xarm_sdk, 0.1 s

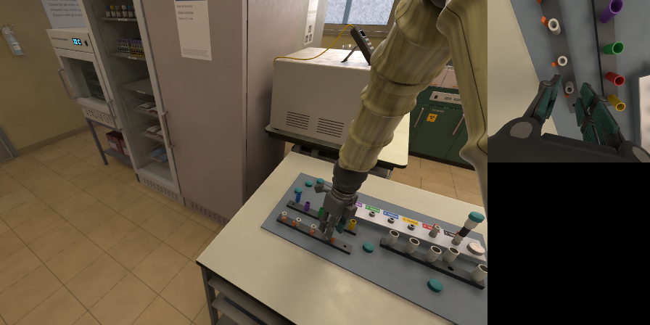R 668 -209 79, 1 0 -100, 57 -82 0, 36. Base. Camera 138 11 671, 82 11 -56, 13 -99 0
arm.set_servo_cartesian([667.6, -208.7, 79.4, 179.8, -0.4, 34.7])
arm.set_gripper_position(275)
base.move(0.0, 0.0, 0.0)

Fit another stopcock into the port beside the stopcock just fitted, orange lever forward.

arm.set_servo_cartesian([667.9, -209.9, 73.2, 179.8, -0.4, 35.2])
